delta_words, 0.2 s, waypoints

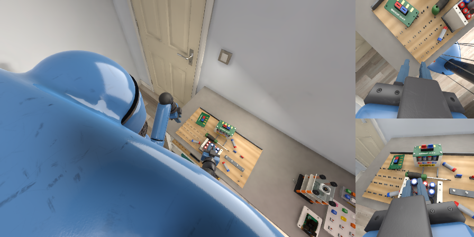R 217 752 208, 32 50 80, 93 0 -37, 17. L 8 717 390, 32 95 -2, -6 0 -100, 30. Base. Camera 874, 0 88 48, 100 0 0

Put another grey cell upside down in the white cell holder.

R down 14 tipaway 0 close 17 L right 0 B500500500
